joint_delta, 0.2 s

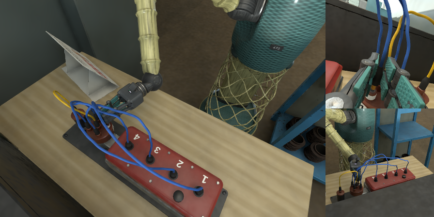R joints 137 52 9 108 -6 62 140, 862 -586 1035, 91 -41 -4, -41 -91 1, 15. Torso joints 602. Camera 1123 -275 1566, -55 -20 -81, -35 94 1

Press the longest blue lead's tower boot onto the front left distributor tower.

R492500503498497503503493
